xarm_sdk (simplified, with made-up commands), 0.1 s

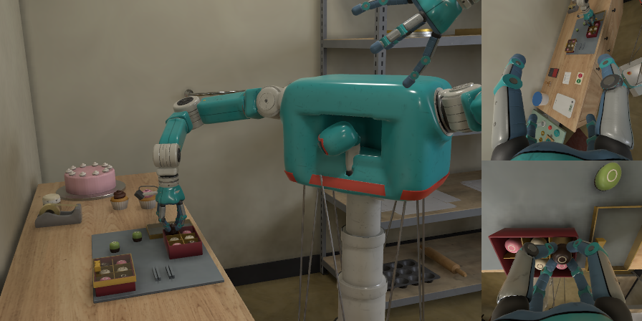R 329 -454 66, -1 0 -100, -99 -14 1, 24, tips 0 -18 123, 19 0 123, 0 19 123, -19 0 123. L 497 255 579, 21 -79 -58, -97 -26 1, 126, tips 0 73 123, 73 0 123, 0 -73 123, -73 0 123. Base. Camera 1335 607 601, -76 -60 -23, -61 79 -3
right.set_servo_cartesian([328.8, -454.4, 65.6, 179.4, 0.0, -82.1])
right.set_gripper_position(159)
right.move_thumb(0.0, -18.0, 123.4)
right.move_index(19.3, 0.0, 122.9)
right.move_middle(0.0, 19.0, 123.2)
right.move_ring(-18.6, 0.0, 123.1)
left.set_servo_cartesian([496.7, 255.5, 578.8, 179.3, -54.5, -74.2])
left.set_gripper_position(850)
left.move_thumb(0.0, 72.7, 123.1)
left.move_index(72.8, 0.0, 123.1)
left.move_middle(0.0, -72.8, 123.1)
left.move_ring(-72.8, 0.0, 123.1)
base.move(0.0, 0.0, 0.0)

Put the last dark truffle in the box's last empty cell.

right.set_servo_cartesian([328.1, -454.6, 56.1, 179.4, 0.0, -82.1])
right.set_gripper_position(58)
right.move_thumb(0.0, -14.6, 122.0)
right.move_index(14.9, 0.0, 121.6)
right.move_middle(0.0, 14.2, 121.5)
right.move_ring(-14.7, 0.0, 121.6)
left.set_servo_cartesian([496.8, 255.3, 578.8, 179.3, -54.5, -74.3])
